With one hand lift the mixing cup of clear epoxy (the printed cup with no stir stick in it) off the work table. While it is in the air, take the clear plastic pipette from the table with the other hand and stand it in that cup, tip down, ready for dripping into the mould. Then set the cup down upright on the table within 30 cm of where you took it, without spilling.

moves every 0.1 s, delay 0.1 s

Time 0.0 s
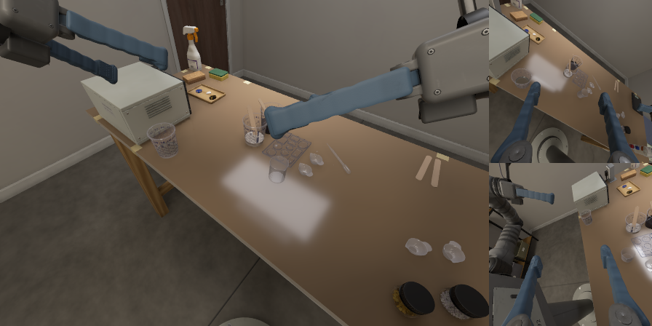C547 R521541308424556534557531576124e626565297 L458539342549563561587466464124e367556286

hold
L497506502500499501500
L492515505500498503500
L486528510499496507500
L479541514499493510500
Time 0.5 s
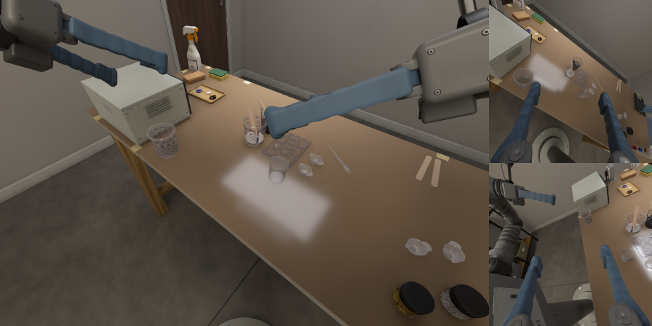C547 R521541308424556534557531576124e626565297 L456542343547564561588468466124e367557285

L475550518499492512500
L473555520499491513500
L473556521499491513500
L474556521498491514500
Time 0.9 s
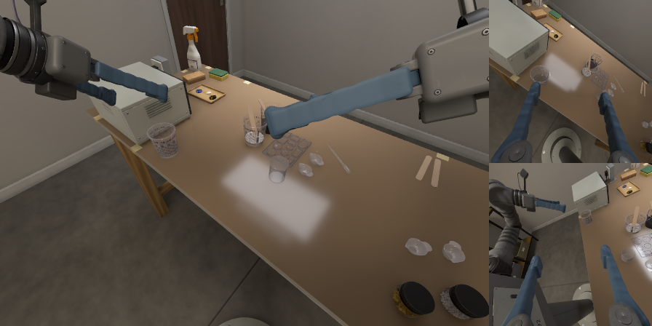C547 R521541308424556534557531576124e626565297 L448559349532570564595480474124e364559280

L475556521498491514500
L476556522499491514500
L477556524499492511500
L480555526500495508500
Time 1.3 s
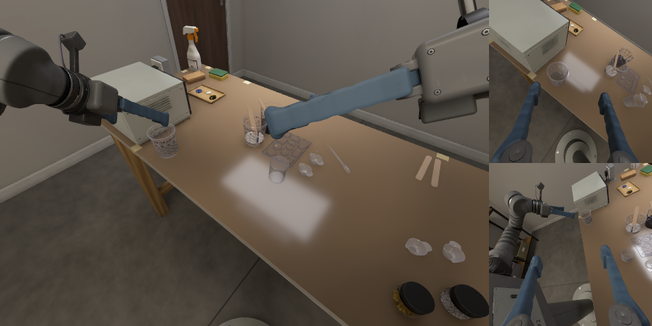C547 R521541308424556534557531576124e626565297 L440578357514575565599495484124e363562278

L483553526500497504500
L487549526
L491541524
L496532521
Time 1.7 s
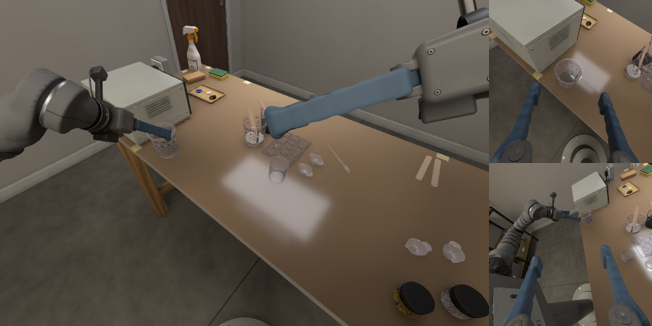C547 R521541307424556534557531576124e626565297 L434595365508575565599500488124e363568277

L498521514
L500511508
L500504503
hold
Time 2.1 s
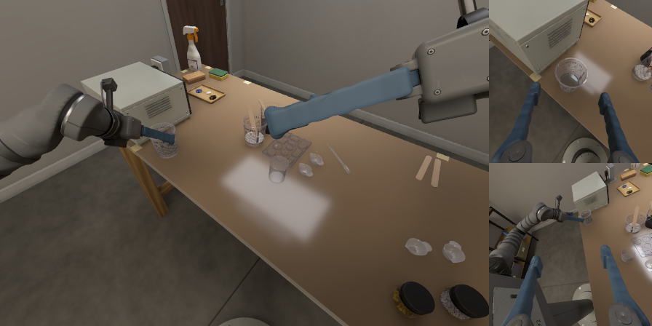C547 R521541308424556534557531576124e626565297 L434602370508575565599500488124e364572277

hold
L500501501
L501508509
L502517519
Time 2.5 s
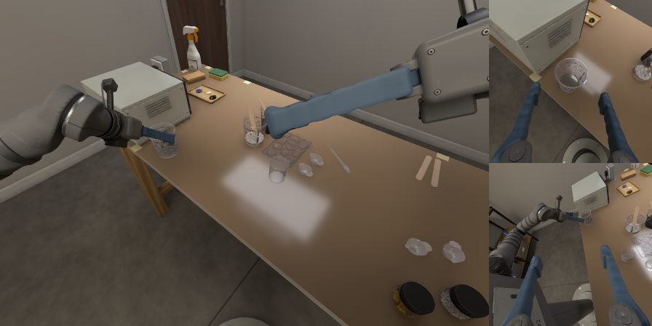C547 R521541308424556534557531576124e626565297 L434602370508575566599500488124e365572277

L503528529
L504535534500500500488
L504536533
L503533530500500501480
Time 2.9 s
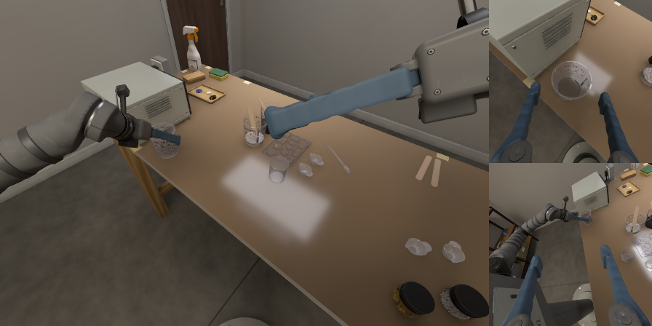C547 R521541308425556534557531576124e626565297 L435612380508575565599500488124e368577281

L502527524
L502521518
L501512510
hold
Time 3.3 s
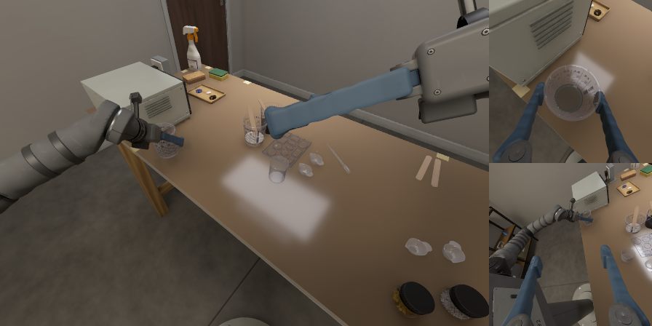C547 R521541307425556534557531576124e626565297 L436621388508576565599500488104e373583286

L500501501
L500500500500499500474
hold
L500500500
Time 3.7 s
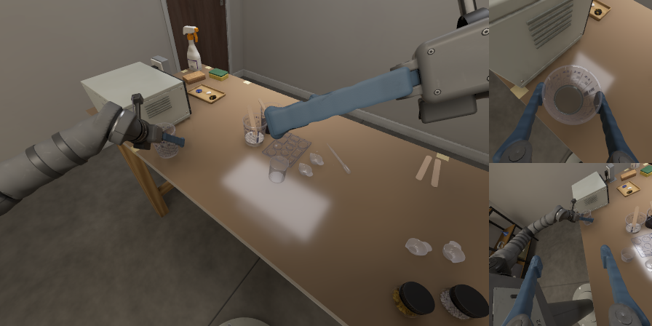C547 R521541308424556534557531576124e626565297 L436621388507576565599500488104e374583286

hold
hold
hold
hold
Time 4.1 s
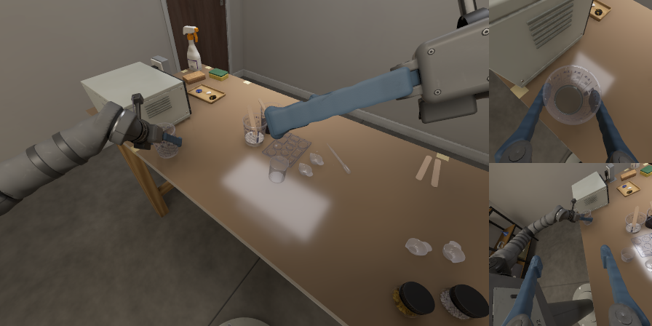C547 R521541308424556534557531576124e626565297 L436621388507576565599500489082e374583286

hold
R500500500500500500460 L500494500
R500500500500500500460 L501485499500502500500
R500500500500500500460 L505471497500507500500
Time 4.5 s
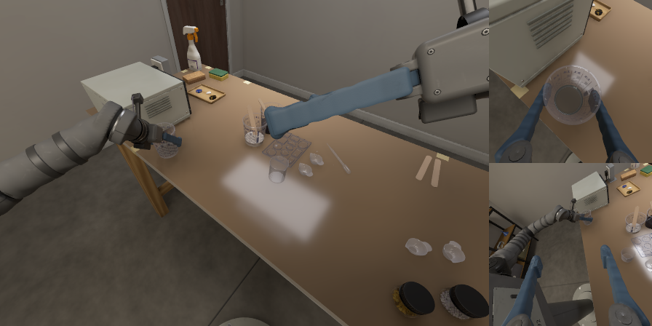C547 R521541308424556534557531576124e626565297 L436621388507576565599500489081e374583286

L509461494500513499500
R500500500500500500460 L516458488500518499500
R500500500500500500460 L523460483500520499500
R500500500500500500460 L530467477500522500500
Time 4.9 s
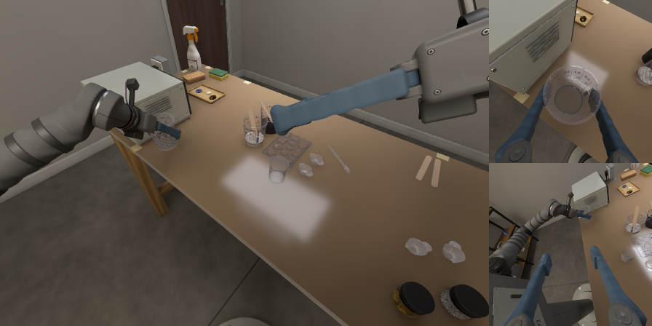C547 R521541308424556534557531576084e626565297 L439608386517576563597500474081e372579286

R500500500500500500460 L534475474500522500500
R500500500500500500460 L535483473500521500500
R500500500500500500469 L533489474500519499500
L528494478500516499500
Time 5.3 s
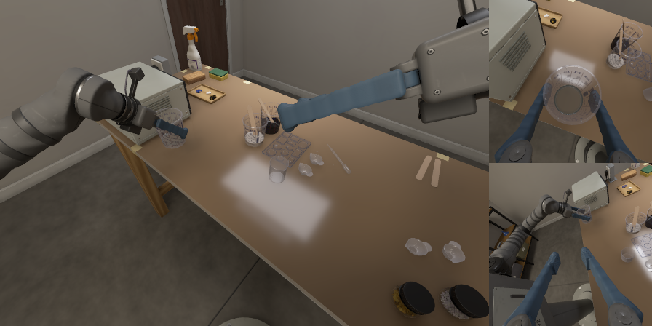C547 R521541308424556534557531576044e626565297 L450600377532576557587500451081e370575286

L521497483500512499500
L513499489
L507500495
hold
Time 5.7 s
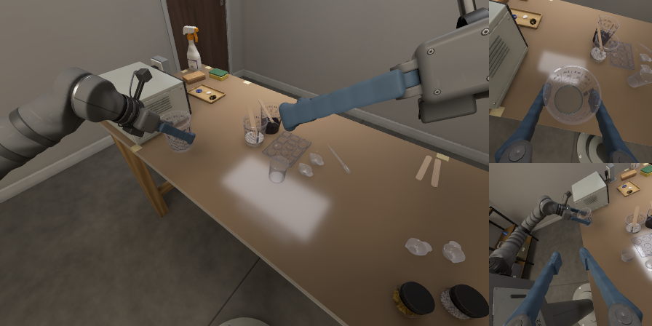C547 R521541308424556534557531576040e626565297 L457599372539575553580500441081e370575286

L501500500500501500500
L500500500
hold
hold
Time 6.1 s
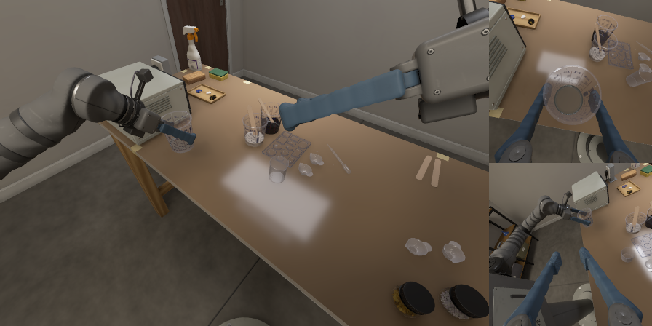C547 R521541308424556534557531576040e626565297 L457599372540575553580500440081e370575286

hold
R501501502
R503504510500503500500
R508510524499507501500e511507488
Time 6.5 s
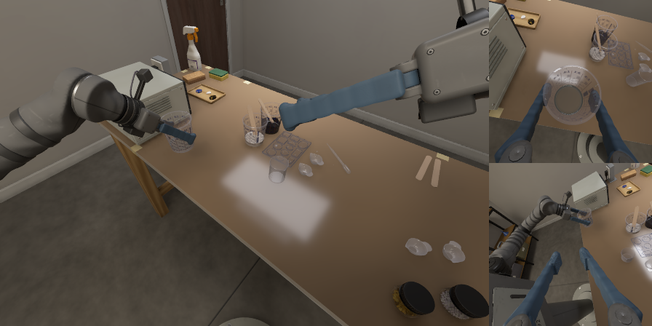C547 R521541308425556534557531576040e626565297 L457599372540575553580500440081e370575286

R516521543498512501500e519511478
R528534561497518500500e528515467
R542550574497522498500e533516456
R558567581498525495500e537515447
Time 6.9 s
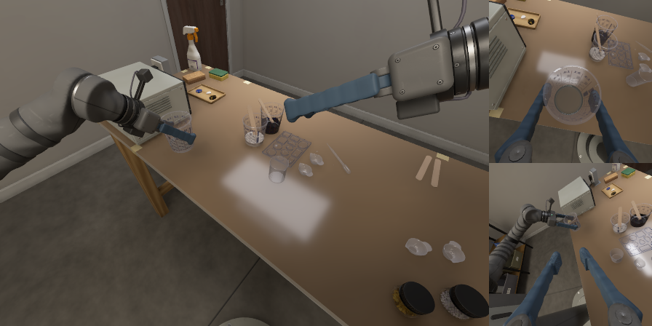C547 R527549323430557543567534566040e632568291 L457599372540575553580500440081e370575286

R575584579498527491500e538511439
R591596570499527487500e537505434
R602603554499525483500e534498433
R606602535499522480500e529491436
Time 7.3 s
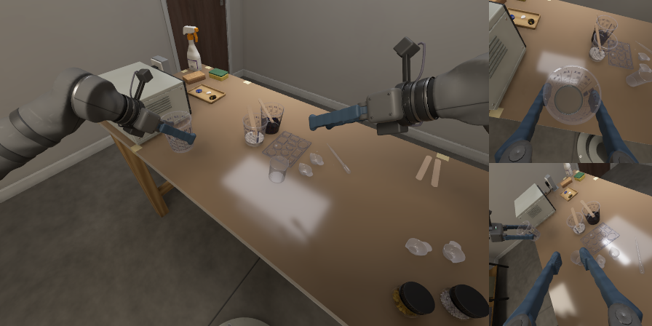C547 R551576349451564559586528542040e644573272 L457599372540575553580500440081e370575286

R603595518498518479500e523486443
R592581504498513480500e517484452
R574563496498509484500
R552542493498506488500
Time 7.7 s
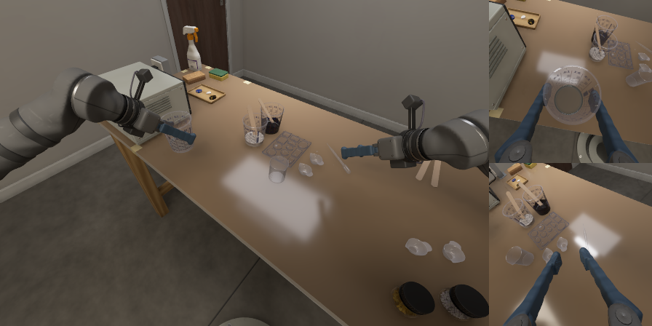C547 R584607355478573565597508524040e652569252 L457599372540575553580500440081e370575286

R529523495
R513510497
hold
hold
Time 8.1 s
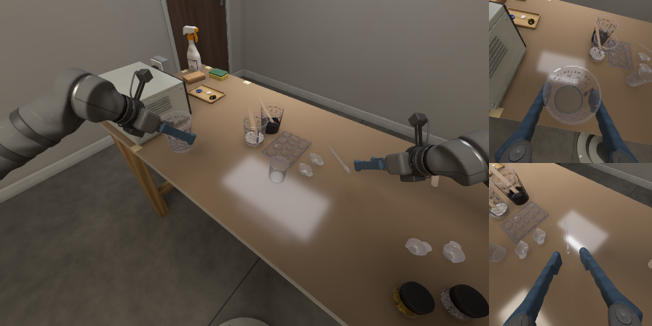C547 R594615353486575565598501520040e654567245 L457599372540575553580500440081e370575286

hold
R492506506500500499497
R485513512500501499495
R483522520
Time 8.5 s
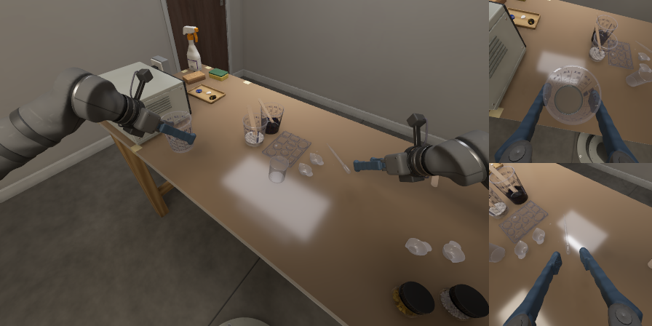C547 R593616354487575564598500520039e654567246 L457599372540575553580500440081e370575286

R487527525500501500497
R491528525
R494526521
R497520515
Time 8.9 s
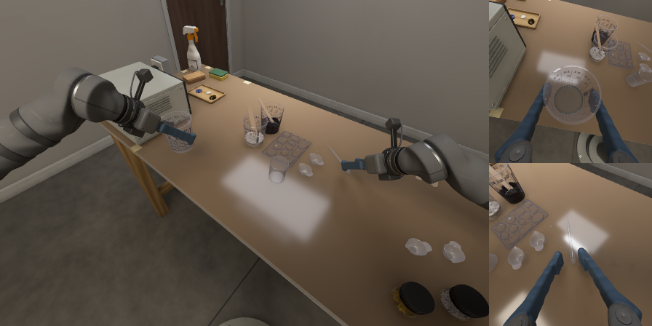C547 R589624362487576564598500519033e650576254 L457599372540575553580500440081e370575286

R498515509
hold
hold
hold
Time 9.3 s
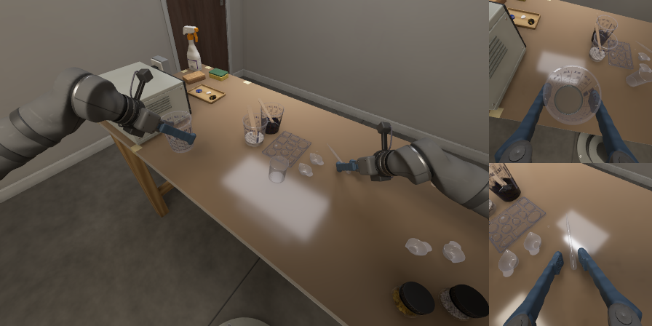C547 R588629365487575564598500519033e648580257 L457599372540575553580500440081e370575286

R500500500500500500477
hold
hold
hold
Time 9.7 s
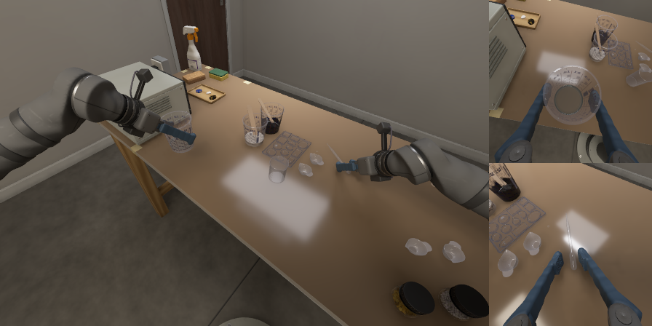C547 R588629365487575564598500519033e648580257 L457599372540575553580500440081e370575286

hold
hold
hold
hold
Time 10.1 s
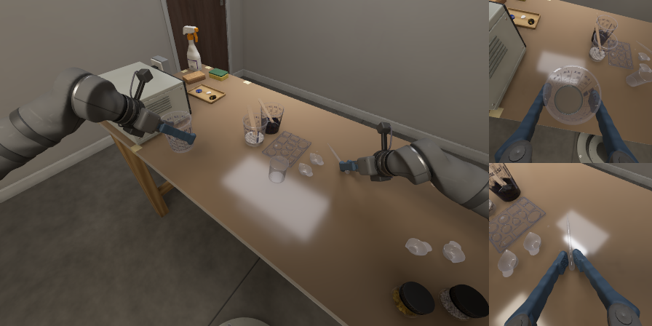C547 R588629365487575564598500519011e648580257 L457599372540575553580500440081e370575286

R499487500
R497472500499500500500
R492457500495502503500
R486450499490505506500
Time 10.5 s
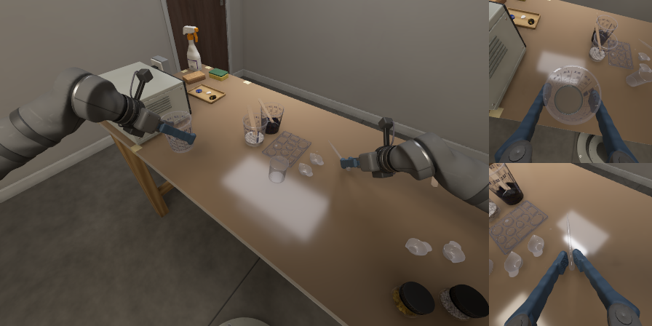C547 R587624365487576564598500519011e648579258 L457599372540575553580500440081e370575286

R479447499485507510500
R474448498482508511500
R469450498481508512500
R465452498480509512500
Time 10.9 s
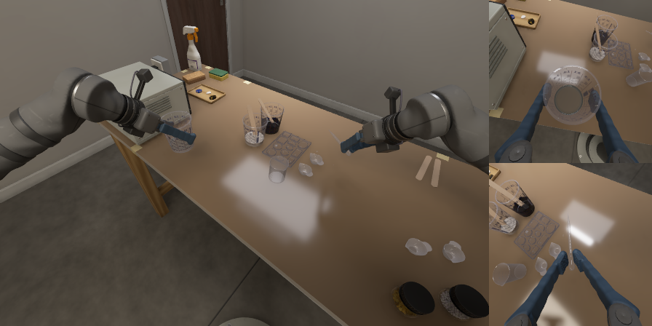C547 R581607365483584552599513510011e645575268 L457599372540575553580500440081e370575286

R461454498480509512500
R459456498480509512500
R456459498481509512500
R455461498481509512500
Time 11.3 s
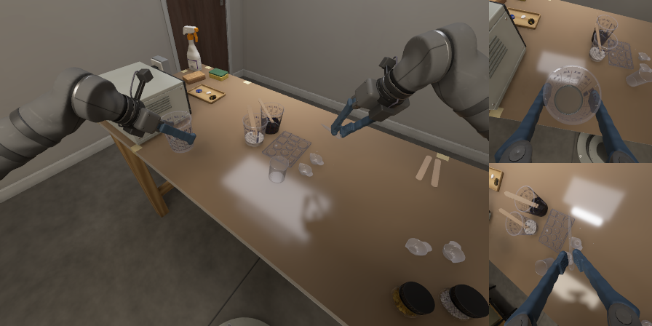C547 R568591364476591534596528495011e637568284 L457599372540575553580500440081e370575286

R453463498481509512500
R452464499481509513500
R451465499481509513500
R450467499481509512500
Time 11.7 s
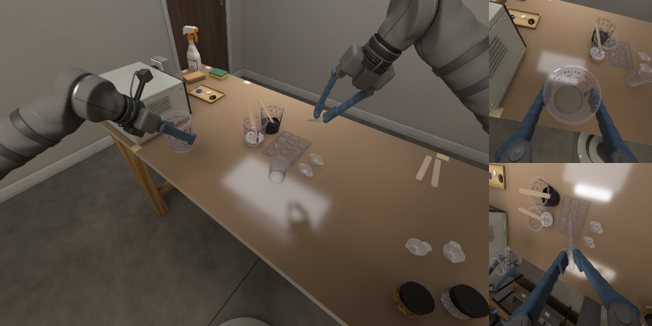C547 R552579364465592517590538478011e626561298 L457599372540575553580500440081e370575286

R448468499481508512500
R447470499481509512500
R446471500481509513500
R446472500481509513500
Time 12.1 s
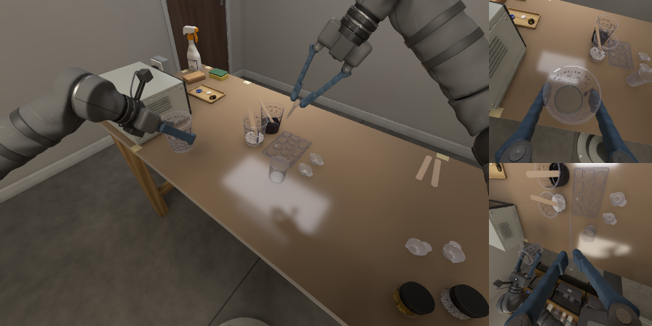C547 R535568364453588500581543460011e612555308 L457599372540575553580500440081e370575286

R445473500481509513500
R445475500481509512500
R444476501481509512500
R443478501481509512500
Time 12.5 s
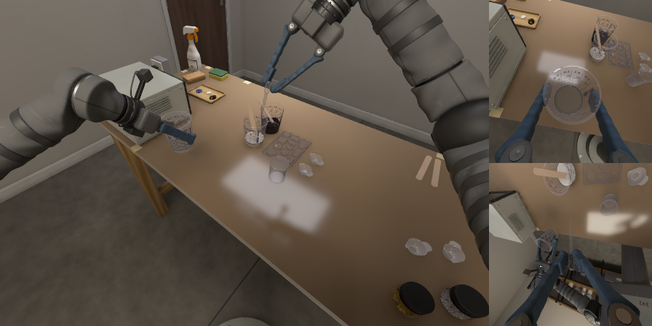C547 R516559364440579487569543442011e598554315 L457599372540575553580500440081e370575286

R443479502481509513500e453510512
R442481502481509513500
R442483503481509513500
R442485503482510512500
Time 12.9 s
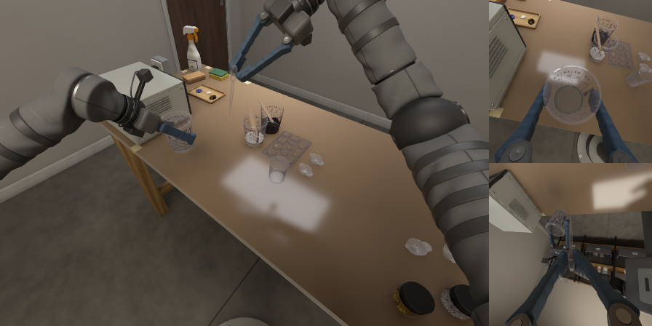C547 R497552364428566477557537426011e582555320 L457599372540575553580500440081e370575286

R443490504482509512500
R445494505483509511500
R453500505487506509500
R462505505493504506500
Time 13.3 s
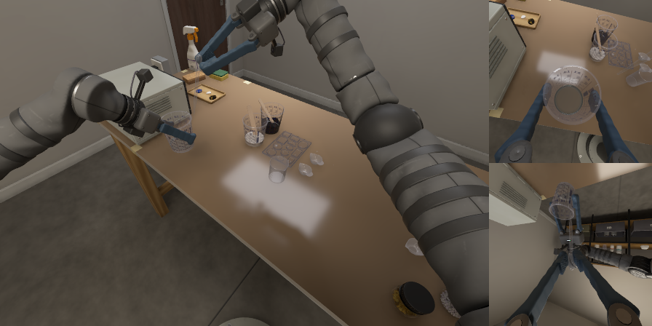C547 R478548366418551473545526415011e567559321 L457599372540575553580500440081e370575286

R476505504497502503500
hold
hold
hold
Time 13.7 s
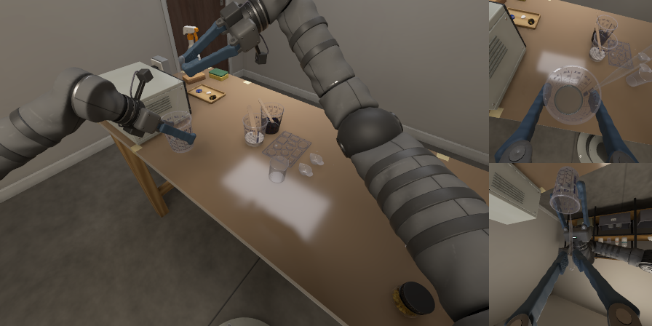C547 R470550367416546472542524412011e560561321 L457599372540575553580500440081e371575286

hold
R498509503
R495519506
R492532508500501500500e492517498
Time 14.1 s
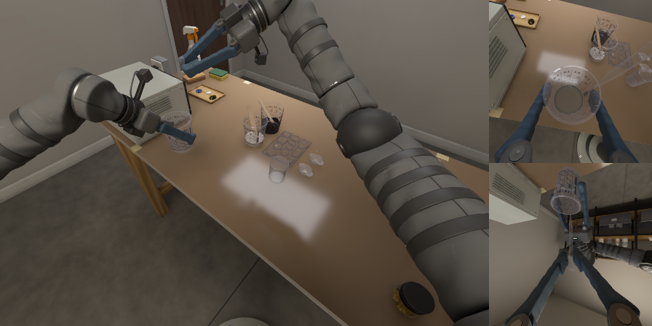C547 R470551368416546473542524412011e560561321 L457599372540575553580500440081e370575286

R491540509
R491546508
R492548507
R494544505
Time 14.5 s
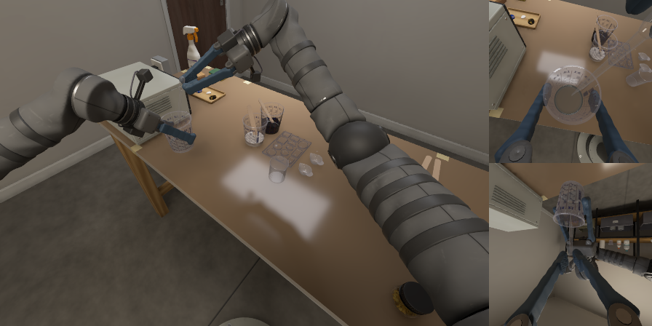C547 R467564370415546473541524412011e557567320 L457599372540575553580500440081e370575286

R496537504
R498527502
R498519501500500499529
R499511500
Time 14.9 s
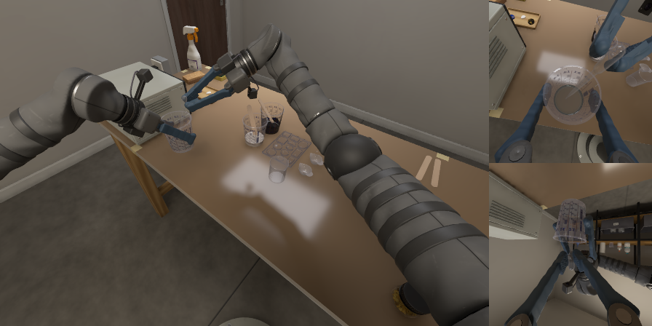C547 R465576372415546473541524412011e556574319 L457599372540575553580500440081e370575286

hold
R500502500
hold
hold
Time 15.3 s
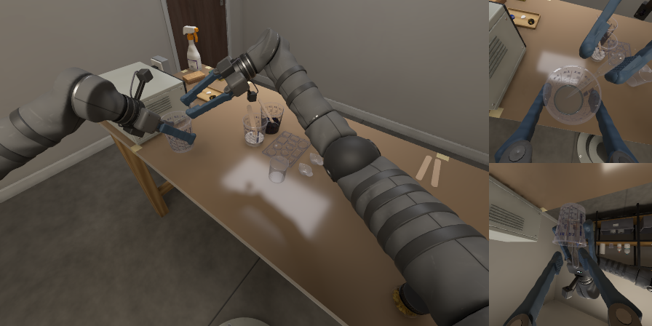C547 R465578372416547473541524412039e556575318 L457599372540575553580500440081e370575286

hold
hold
R507495503
R515491505 L499500500500499500500
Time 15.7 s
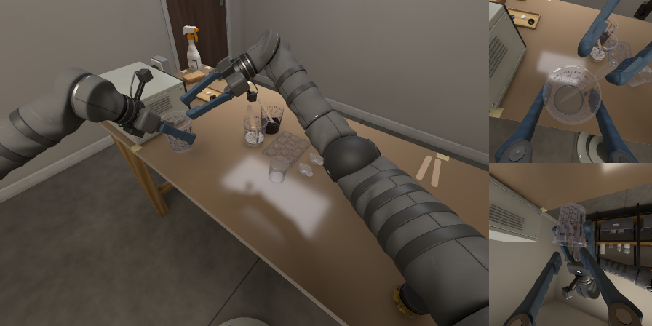C547 R465578372416547473541524412040e556575319 L457599372540575553580500440081e370575286

R525484508 L496500503500497500500
R530480509 L491500507500494500500
R531477510 L481502515500489500500
R530476509 L472505522500485501500
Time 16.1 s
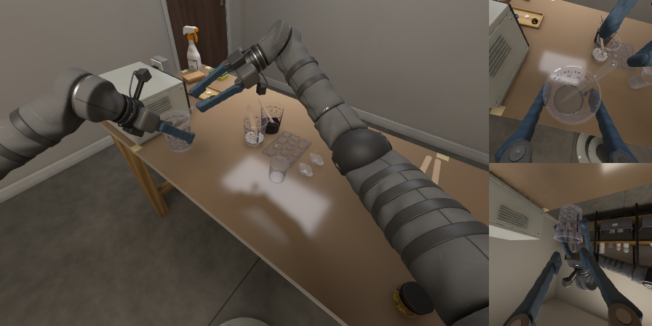C547 R473573374416547473541524412040e560571320 L456599373538575554582500443081e370575286

R525478508 L467509526500481501500
R519481506 L466513526500480501500
R511488504 L468520524500479500500
L471526522500479500500
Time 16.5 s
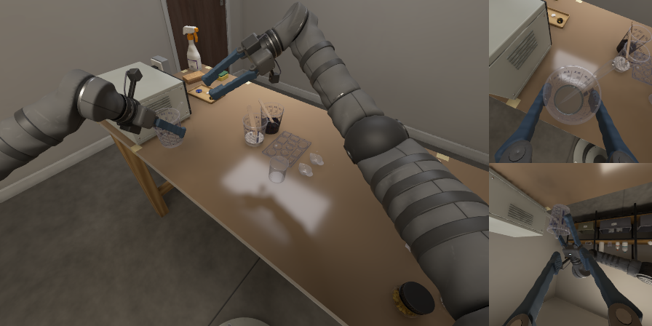C547 R481566377416547474541524412040e564565321 L445602381525576561592500462081e371575286

L476532518500479500500
L481536514500480501500
L487536509500485501500
L493531505
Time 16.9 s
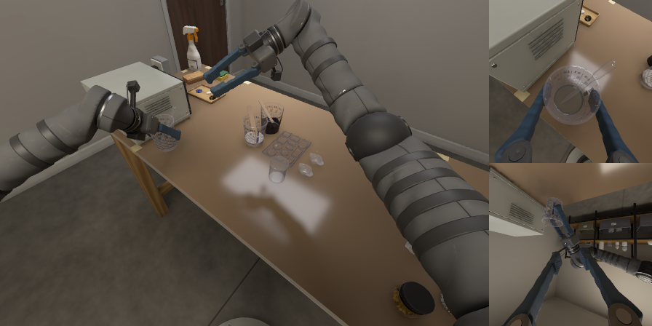C547 R482565377416547473541524412040e565563321 L437613387510576564599500484081e372579287

L497523502
L498515501500499500525
hold
L500503500
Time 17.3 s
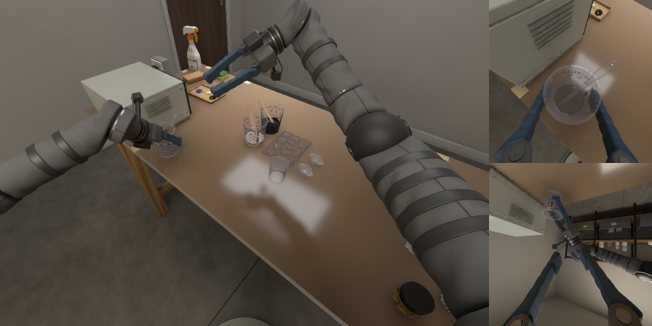C547 R482565377416547473541524412040e565563321 L436621388507576565599500489081e374583287

hold
hold
hold
hold
